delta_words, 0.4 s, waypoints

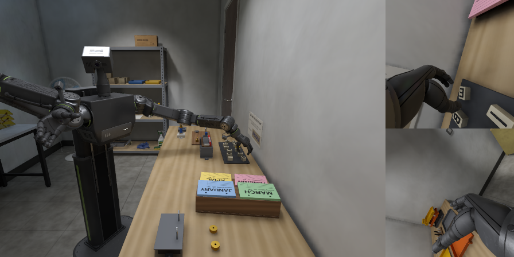R -351 158 538, 77 -2 -64, -59 38 -72, 81, tips 13 -10 103, 18 89 104, 3 90 105, -11 90 102, -24 88 86. L 302 501 1160, 14 95 27, -88 -1 48, 42, tips 12 -12 105, 20 -66 106, 5 -67 106, -8 -33 55, -18 -32 50. Base. Camera 566, 0 29 96, 100 0 0

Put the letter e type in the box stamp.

R right 0 L left 1 tipnear 1 cw 30 open 1t500500500i500500500m500500500r500500500l500500500 B500500500
